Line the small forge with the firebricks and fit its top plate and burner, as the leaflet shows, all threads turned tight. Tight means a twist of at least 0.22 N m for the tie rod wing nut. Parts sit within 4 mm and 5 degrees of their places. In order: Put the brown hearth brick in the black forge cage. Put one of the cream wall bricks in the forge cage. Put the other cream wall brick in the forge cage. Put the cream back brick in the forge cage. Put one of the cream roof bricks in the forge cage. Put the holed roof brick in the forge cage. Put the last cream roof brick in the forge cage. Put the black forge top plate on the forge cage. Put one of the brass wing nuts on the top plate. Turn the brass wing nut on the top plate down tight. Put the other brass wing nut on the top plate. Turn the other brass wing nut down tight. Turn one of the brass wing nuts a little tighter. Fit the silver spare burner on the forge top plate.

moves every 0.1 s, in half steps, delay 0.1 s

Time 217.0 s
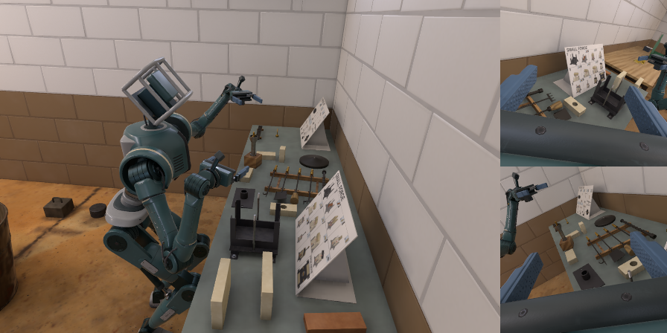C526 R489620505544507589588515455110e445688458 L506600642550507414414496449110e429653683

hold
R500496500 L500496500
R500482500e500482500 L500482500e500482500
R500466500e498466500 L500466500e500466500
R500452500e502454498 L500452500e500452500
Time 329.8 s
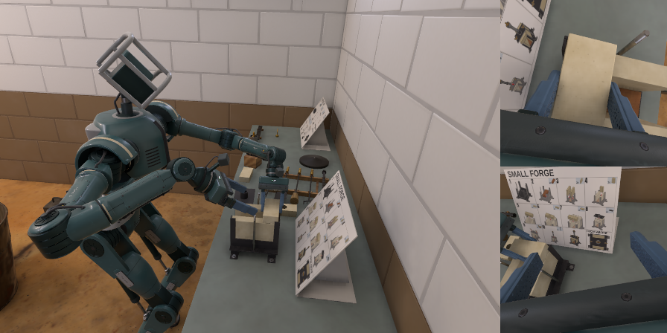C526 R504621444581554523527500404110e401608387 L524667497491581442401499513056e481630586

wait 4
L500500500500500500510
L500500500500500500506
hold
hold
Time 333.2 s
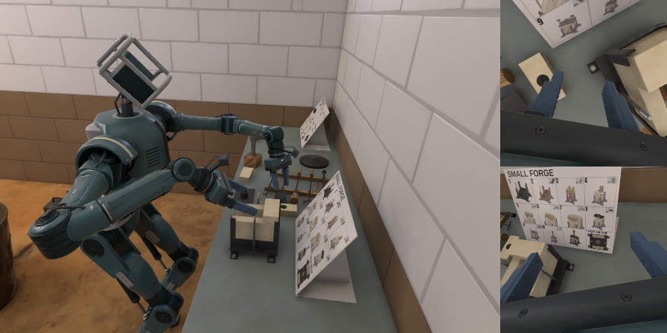C526 R504621444581554523527500404110e401608387 L538660532517596480428498430047e481617601

L512548550514446517500
L508552544511446518500
L506552536508450517500
L504546528506456516500
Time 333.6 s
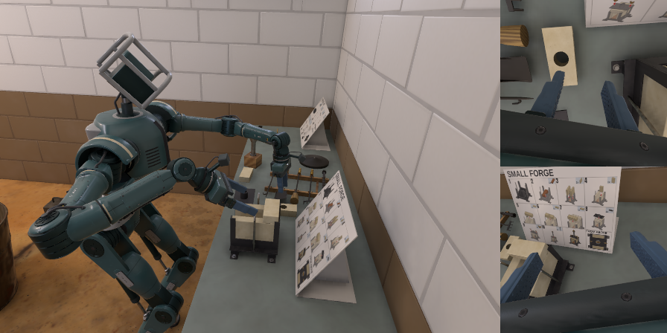C526 R504621444581554523527500404110e401608387 L541670544509599495462498407047e482619599

L503536521506468511500
L503522512503480508500
L501510507503490503500
hold
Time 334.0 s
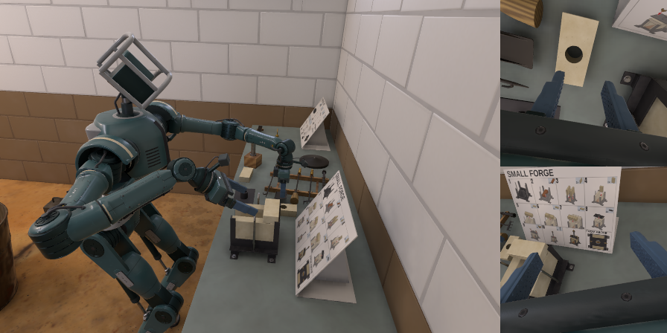C526 R504621444581554523527500404110e401608387 L541678548500600499487500401047e482621595

L500500500
hold
hold
hold
L506532496499502502489
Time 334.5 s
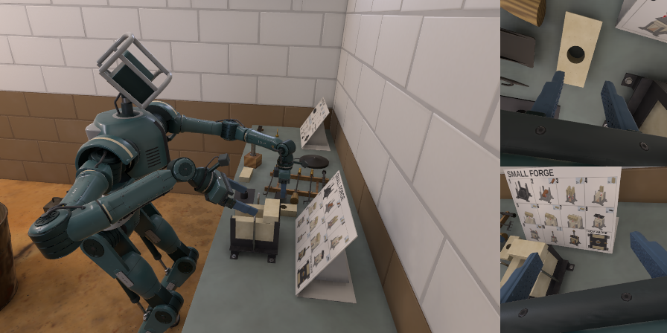C526 R504621444581554523527500404110e401608387 L541678549500600500488500401047e482621594

L510562492499502502484
L510568489499502502500
L508554493
L503544497
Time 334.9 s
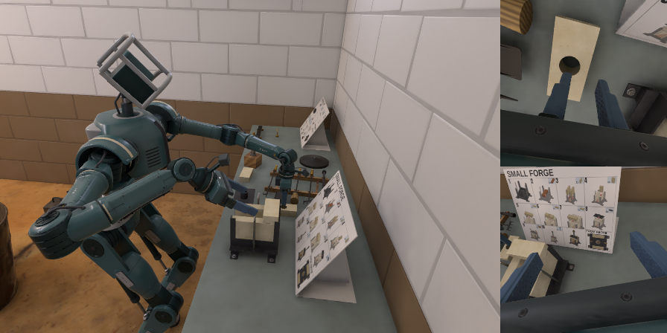C526 R504621444581555523527500404110e401608387 L543689547498600500487499401031e482625590

L500536500
L500520500
hold
hold
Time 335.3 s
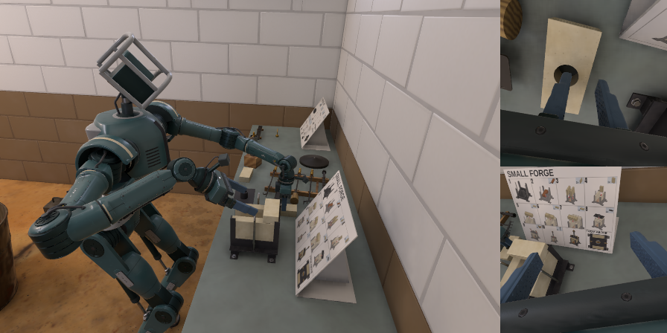C526 R504621444581554523527500404110e401608387 L543696547499600500487499401031e482628587

L500500500
L500502500
L500514500
L500528500500502500500
L500534500
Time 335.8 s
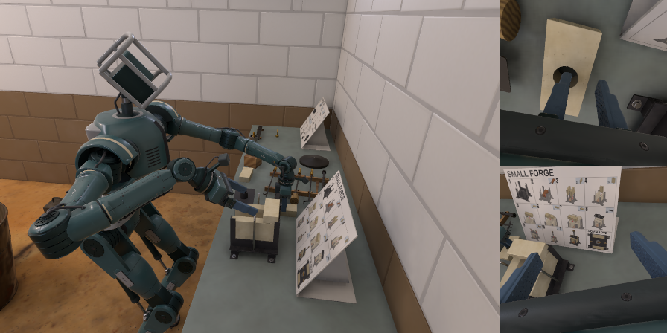C526 R504621444581554523527500404110e401608387 L543697547499600500487499401031e482629587

L501530503
L500516500
L500506500
hold
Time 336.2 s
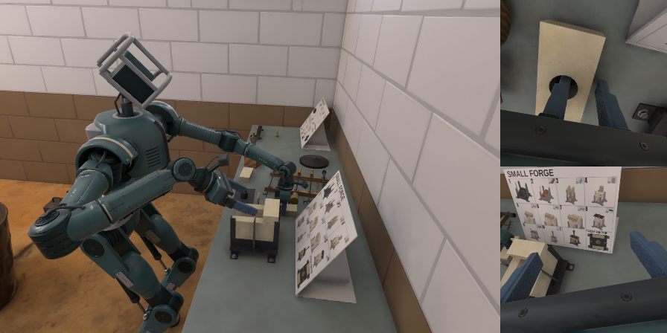C526 R504621444581554523527500404110e401608387 L543702547499600499486499401031e481631585

hold
L500500500500500500469
hold
hold
hold
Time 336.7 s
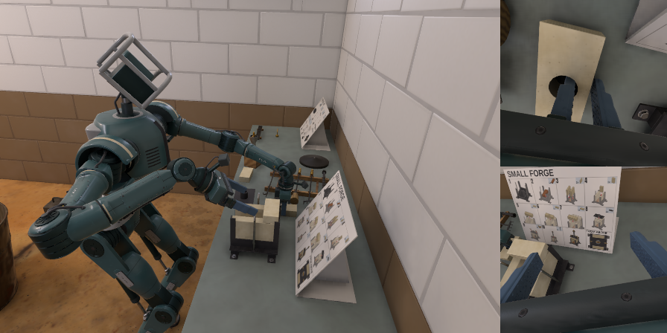C526 R504621444581554523527500404110e401608387 L544702547499600499486499401016e481631585

hold
hold
L500498500
L500486500
L500472500
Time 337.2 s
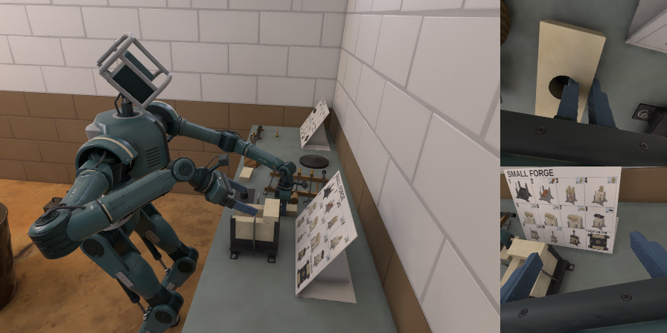C526 R504621444581554523527500404110e401608387 L543702547499600499486499401012e481631585

L501458498
L500452500
L500458500
L500472500
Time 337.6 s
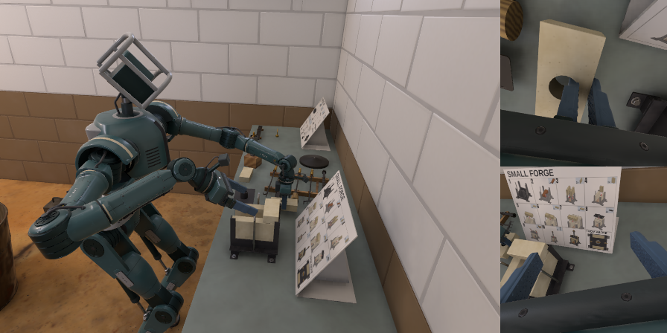C526 R504621444581554523527500404110e401608387 L543694547499600500486499401012e482628587

L500486500
L500494500
hold
hold
R500498500
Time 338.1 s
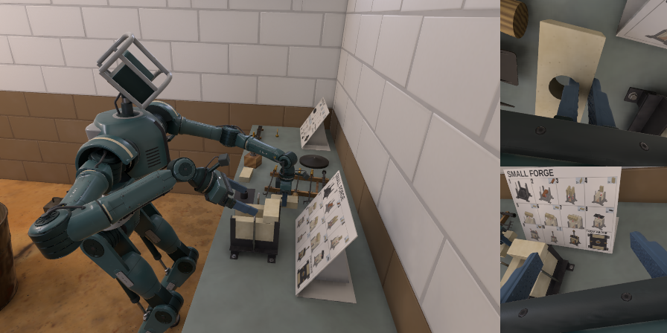C526 R504621444581554523527500404110e401608387 L544691547499600499486499401012e482626588

R500490500e500490500 L500490500e500492500
R500474500e500474500 L500474500e500476500
R500458500e500462500 L500456500e499462502
R498450499e503460499 L500446500e501454503
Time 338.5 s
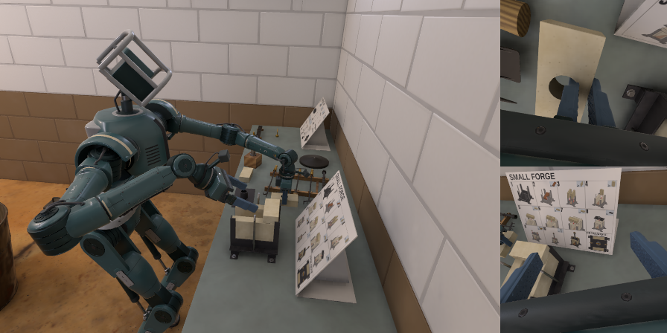C526 R504617444581554523527500404110e401605387 L544687547499600499486499401012e482624588

R500456500e502462501 L500454500e501458503
R500464500e500466500 L500464500e500464500
R500466500e500466500 L500466500e498466499
R499468502e498462499 L500466500e499464497
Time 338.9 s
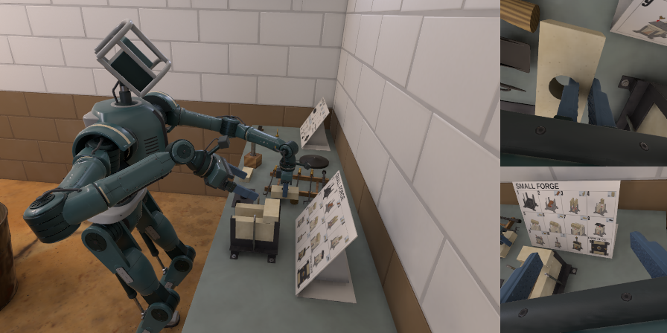C526 R504608444581555522527500404110e401597387 L544678547499600499486499401012e482615589

R499478502e496466500 L500478500e499470497
hold
hold
L500500500
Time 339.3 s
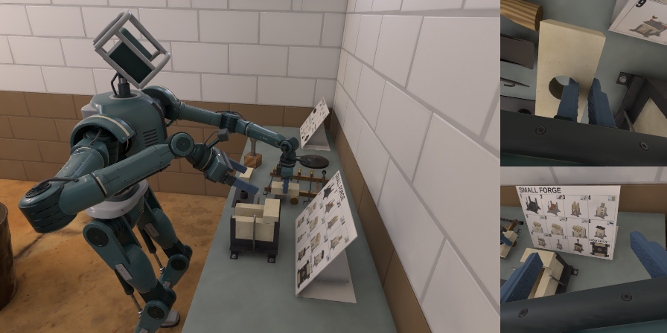C526 R504604444581554523527500404110e401591387 L544675547499600499486499401012e482610588

hold
hold
L496488494500508500500
L488472483500522500500
L481456474500536500500
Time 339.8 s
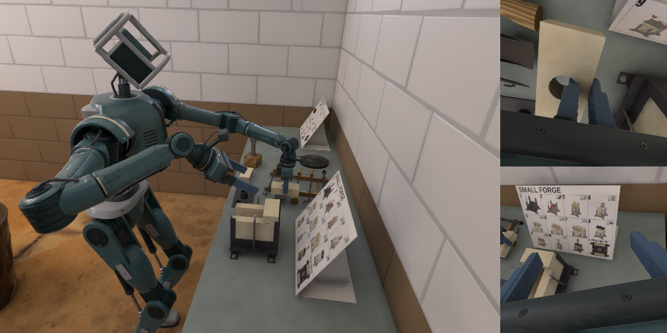C526 R504604444581555523527500404110e401591387 L543674546499600499484499401012e482610588

L477446465500546500500
L474440461502552501500
L473438459502554501500
L473436459500554500500
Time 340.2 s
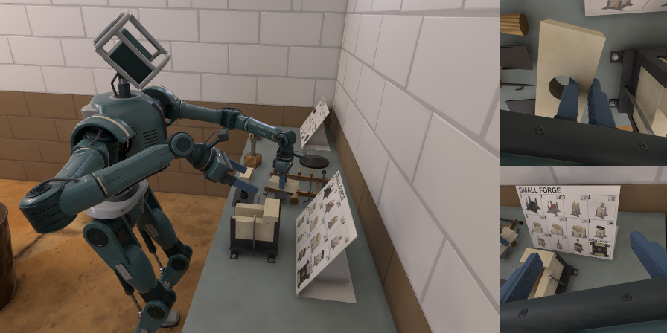C526 R504604444581554523527500404110e401591387 L539664540499600500454500411012e483605590

L473436459500554500500
L475442464500550500500
L478450468499544502500
L483460475499534502500
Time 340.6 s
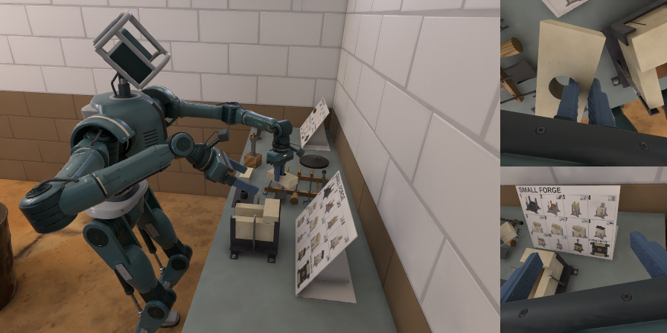C526 R504604444581554523527500404110e401591387 L533651531500600501423500436012e484599588

L489472482500524500500
L493484490500514500500
hold
L500498500
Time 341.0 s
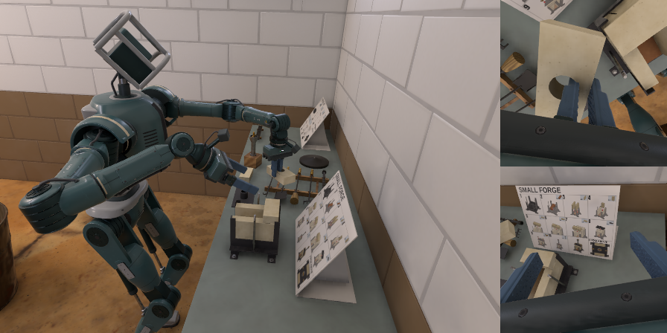C526 R504604444581554523527500404110e401591387 L530644527499600500412500452012e485596587

hold
hold
L500500500501500498500 B497497500
B489490499
B479482499
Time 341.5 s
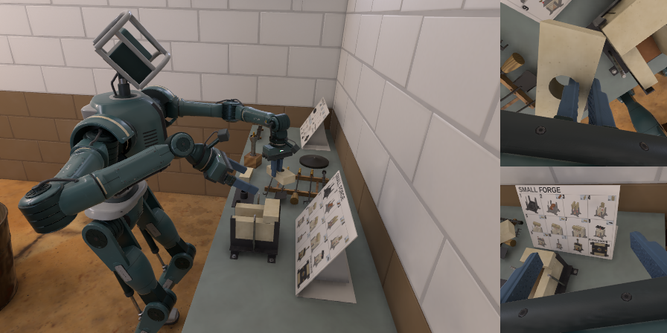C526 R504604444581555522527500404110e400591387 L530645527499600500412500452012e484596586

B472476499
B470474499
L500498500 B474476499
B482483499
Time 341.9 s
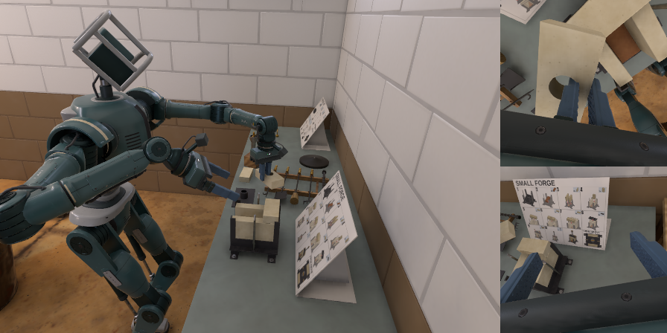C526 R490604434581554522526500404110e389591379 L517644518500600501412500452012e473596578

B492493499
hold
hold
hold
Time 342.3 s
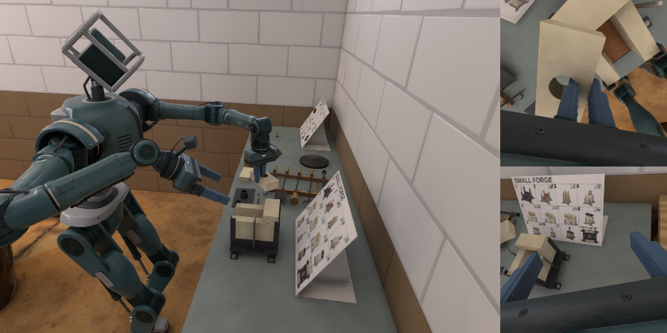C526 R487604432581554522526500404110e383591375 L513644515500600500412500453012e468596574

hold
hold
hold
L492504490500512500500
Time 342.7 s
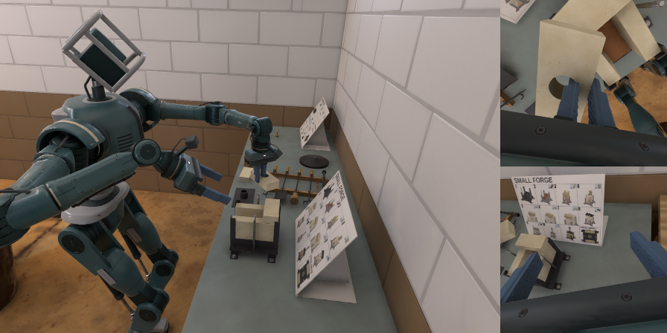C526 R487604432581554522526500404110e383591375 L513644515500600500412500453012e468596574

L482510476500526500500
L476518467500536500500
L473522463500542500500
L473528463500546500500
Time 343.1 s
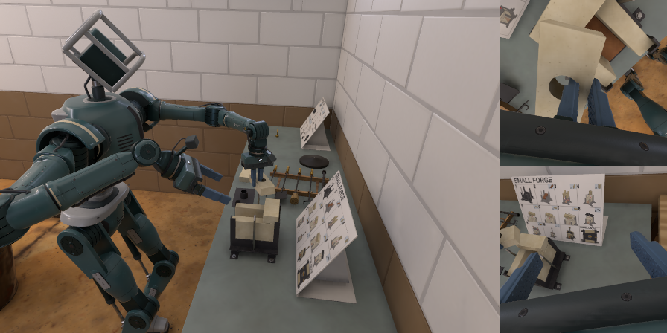C526 R487604432581554522526500404110e383591375 L510647510500600500404500471012e468597573

L476532467500546500500
L482536476500540500500
L490534484500532500500
L495526491500524500500
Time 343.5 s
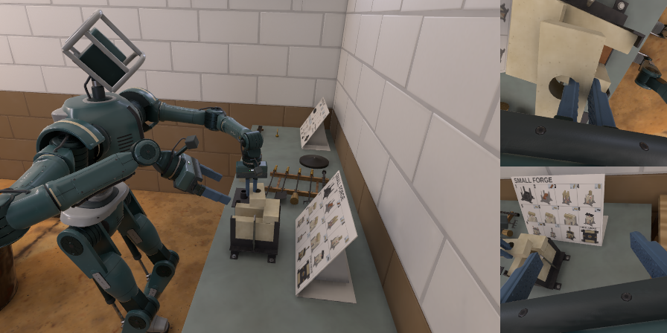C526 R487604432581554522526500404110e383591375 L505654504500600500400500502012e468600569

L496516494500516500500
L497508497
hold
hold
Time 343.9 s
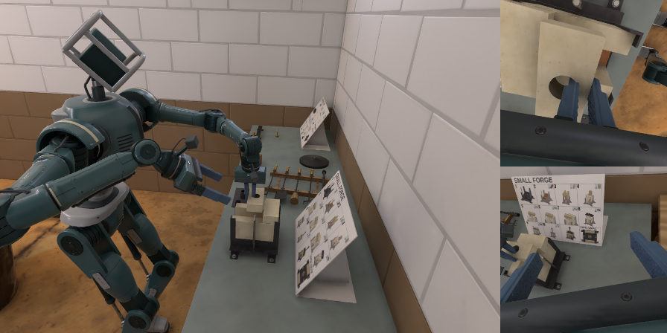C526 R487604432581554522526500404110e383591375 L504658503500600500401500512012e468602568

hold
hold
hold
L502498501
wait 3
L500510496500502500500
L501522492498504499500
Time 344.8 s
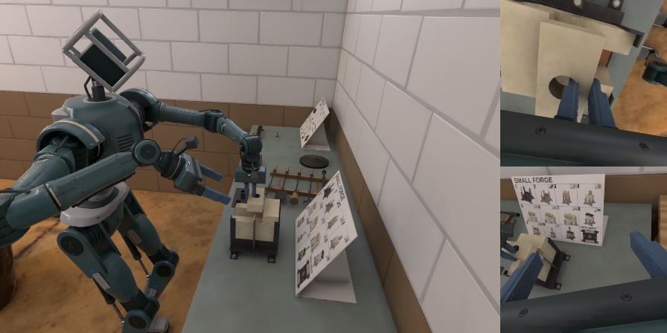C526 R487604432581554522526500404110e383591375 L504657503500600500401500511012e468602568

L501530494
L501528498
L500524500
L502518501
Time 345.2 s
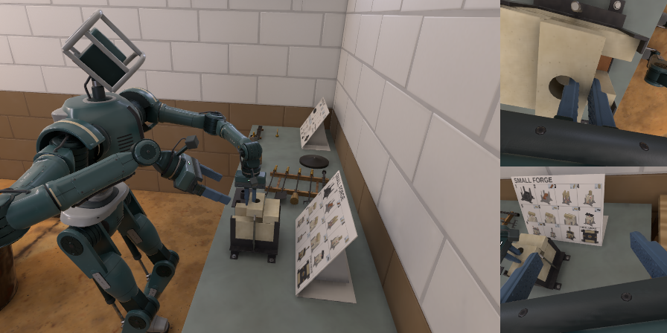C526 R487604432581554522526500404110e383591375 L505663501500600499401500513012e467605567

L503510499
hold
hold
hold
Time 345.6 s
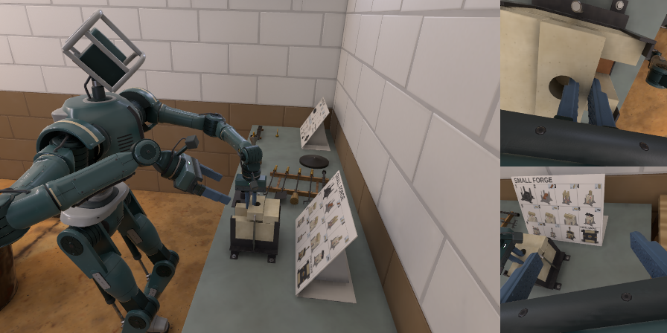C526 R487604432581554522526500404110e383591375 L505666501500600499401500513012e467606567

L500500500
L502506501
L504510500
L503510499
L502510501
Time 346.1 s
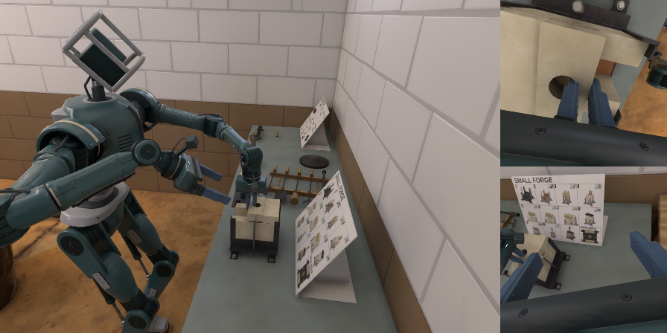C526 R487604432581554522526500404110e383591375 L505667501500600499401500513012e467607566

L500510500
L500508500
hold
L500500500
hold
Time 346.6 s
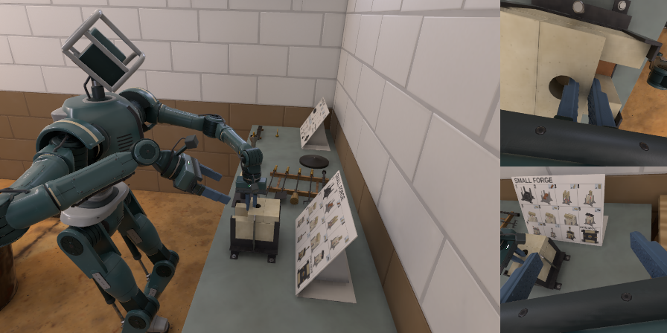C526 R487604432581554522526500404110e383591375 L505668501500600499401500513012e467607566

hold
hold
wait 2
L502502501500500500511
hold
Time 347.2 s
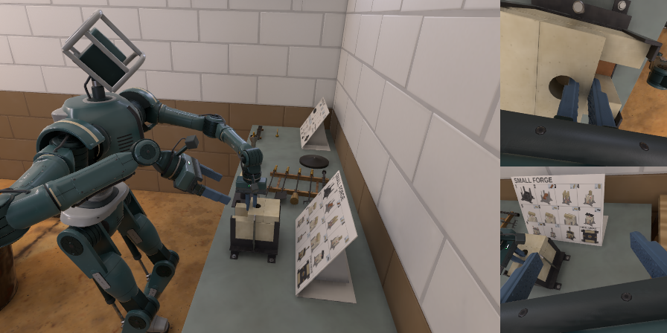C526 R487604432581554522526500404110e383591375 L505668501500600499401500513012e467607566

L500500500
hold
hold
L499484502
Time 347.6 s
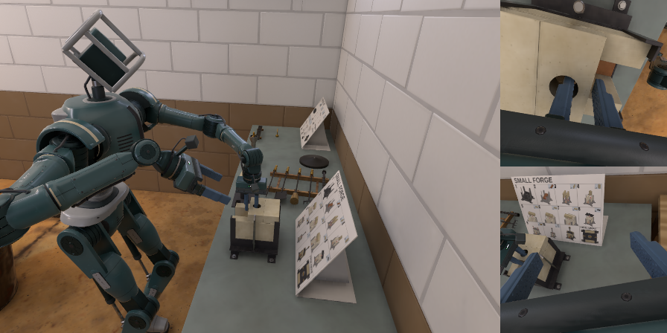C526 R487604432581554522526500404110e383591375 L506668501500600499401500513023e467607566

L499464502
L496448500
L491442500
L488448501
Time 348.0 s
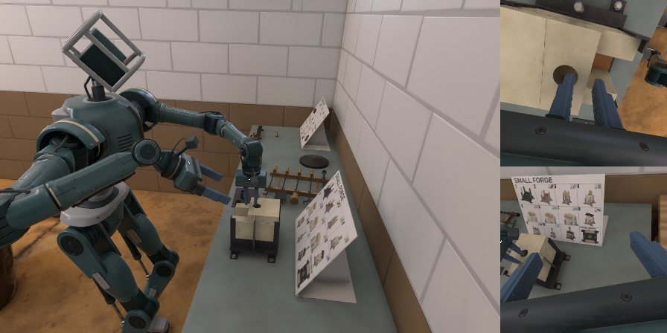C526 R487604432581554522526500404110e383591375 L505660501500600499401500513023e468604567

L490462502
L494478499
hold
hold
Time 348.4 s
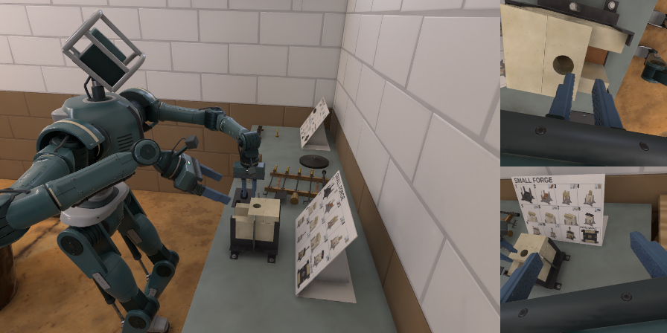C526 R487604432581554522526500404110e383591375 L503653502500600499401500513023e468600569

hold
hold
hold
L500502500
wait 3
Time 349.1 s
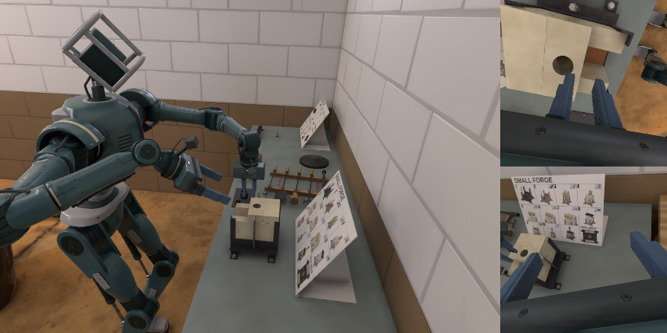C526 R487604432581554522526500404110e383591375 L503653502500600499401500513023e468600569

L498492532
L498482567
L500474597500502500500
L500476612
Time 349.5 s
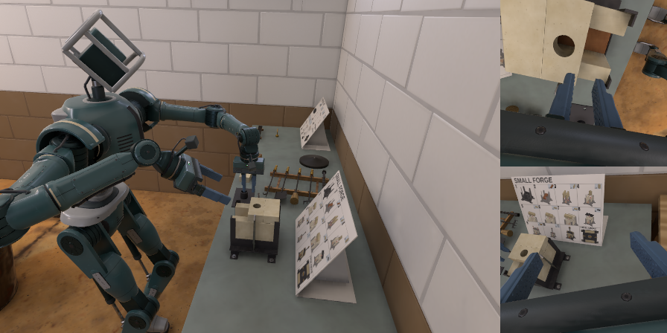C526 R487604432581554522526500404110e383591375 L503651511500600499401501513023e468599575

L499486623
L498498624
L496512624501502503500
L496524624
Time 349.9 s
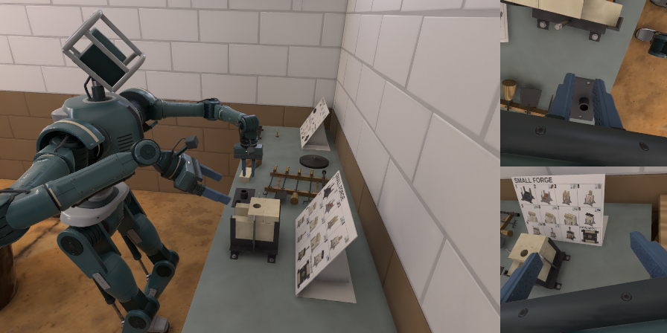C526 R487604432581554522526500404110e383591375 L503648537501600499401501514023e462598597

L497530622
L497534622500502500506
L497534622
L497534622502502501526
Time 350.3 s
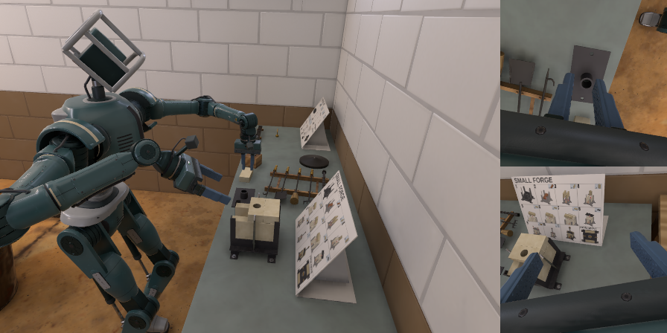C526 R487604432581554522526500404110e383591375 L502655562500600499401500516029e451600615

L499532623
L499534623502500501534
L497534622500500500500
L497534622500502500535
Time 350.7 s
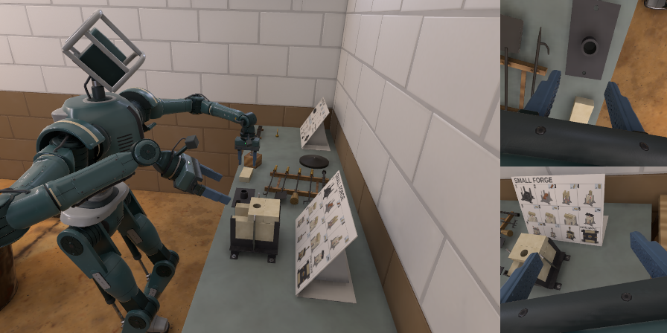C526 R487604432581554522526500404110e383591375 L502662588500600500401500517060e439601627

L497532622
L497532622
L497532622
L498532620502502501500
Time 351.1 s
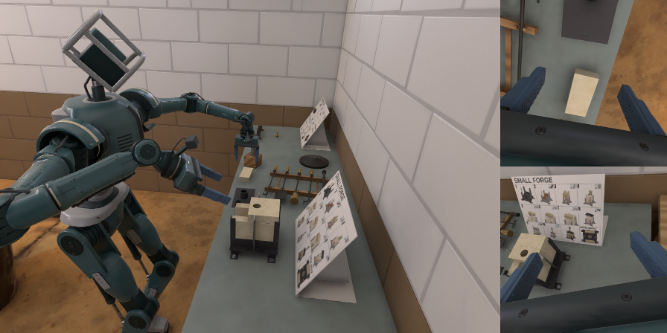C526 R487604432581554522526500404110e383591375 L501669614500600499402500518091e430601633

L497530608
L498524591
L498516567
L498512543
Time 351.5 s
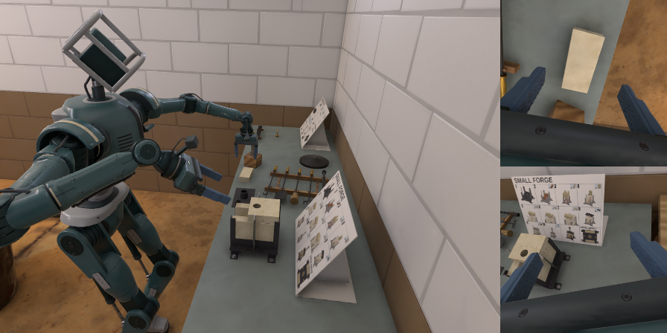C526 R487604432581554522526500404110e383591375 L501675636500600500402500518091e428602634

L499506522
L501502507
hold
L501500498
hold
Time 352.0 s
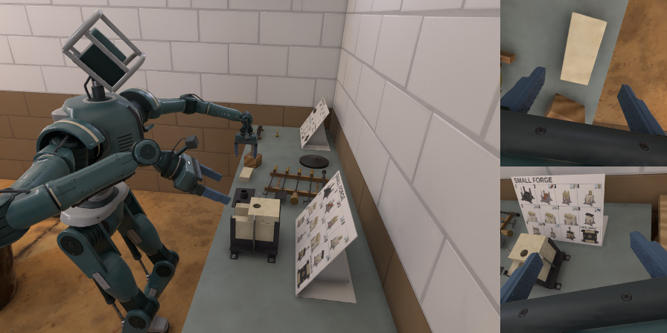C526 R487604432581554522526500404110e383591375 L501676640500600500402500518091e428602634

hold
L503532493500502500496
L508562488500504500493
L506570487e524522482
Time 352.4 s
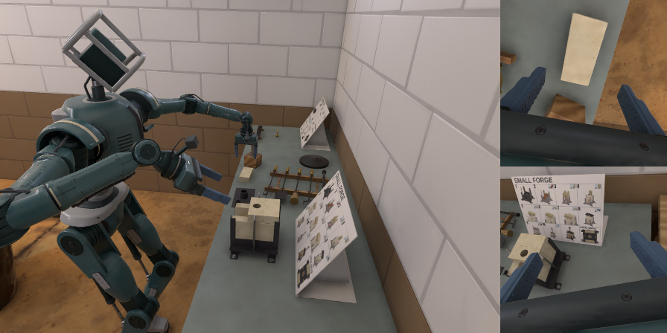C526 R487604432581554522526500404110e383591375 L501678639500600500402500519087e429603633

L504558491498502499497
L502548495
L501546498500500500500
L500542500
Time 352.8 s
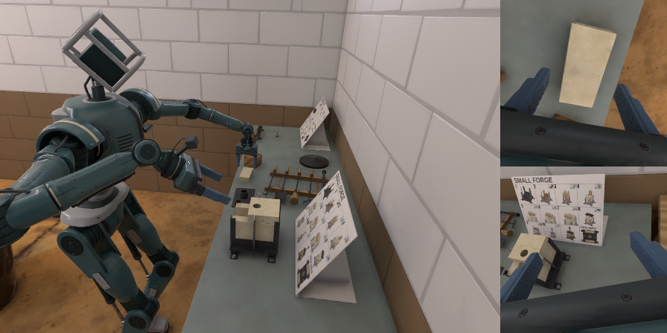C526 R487604432581554522526500404110e383591375 L502691637500600499402500521081e433608629

L500536500
L500518500
L501506498500500500497
hold
